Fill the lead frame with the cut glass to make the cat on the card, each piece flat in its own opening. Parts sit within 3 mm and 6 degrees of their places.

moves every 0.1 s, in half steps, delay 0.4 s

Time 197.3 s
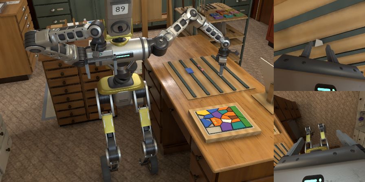C533 R455647516500600500403500478110e385606525 L631726647500600500472500404045e574627651

L499500498500500500480
hold
hold
hold
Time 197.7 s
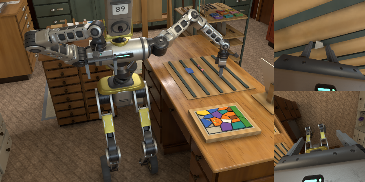C533 R455647516500600500402500478110e385606525 L631728647500600500473500404045e575628651

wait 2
L500484500
L501468497
L496464477
L491466452
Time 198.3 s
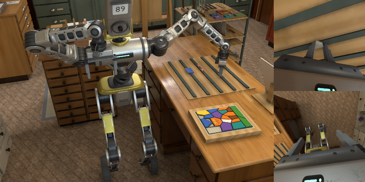C533 R455647516500600500402500478110e385606525 L631728647500600500473500404028e575628651

L486470427500502500500
L481474407e501468478
L476484391
L476494382500502500500
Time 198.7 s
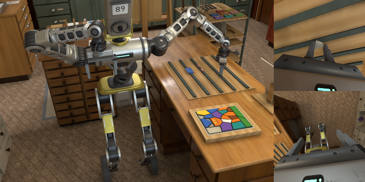C533 R455647516500600500402500478110e385606525 L630721642500600500473500404028e573622649

L475500381
L475500381
L475500381498502501500
L475500381e531512459
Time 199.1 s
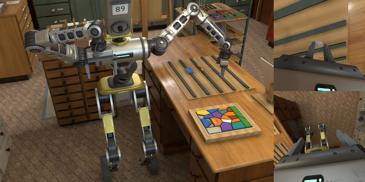C533 R455647516500600500402500478110e385606525 L626717619500600501471501404028e576615642

L475500381e534520459
L475500381e535526457
L470500381e537534456
L462500383500502500500
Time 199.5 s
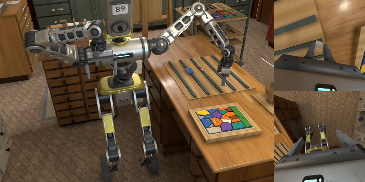C533 R455647516500600500402500478110e385606525 L621717593500600501470500405028e582615632

L455500387
L448502391497502499500
L441500395
L436500401
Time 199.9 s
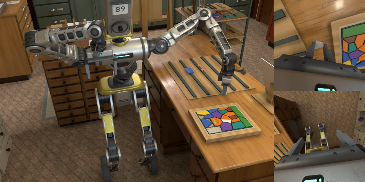C533 R455647516500600500402500478110e385606525 L614717567500600501469501405028e591622622

L420502417
L405504435e503648454
L403508452
L410514464500502500500
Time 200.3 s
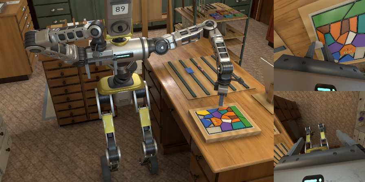C533 R455647516500600500402500478110e385606525 L602717545500600500468500405028e598642614

L431516477500502500500
L453514486
L475508493
hold
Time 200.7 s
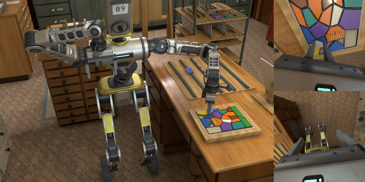C533 R455647516500600500402500478110e385606525 L582719533500600500468500405028e597668604

hold
hold
hold
hold
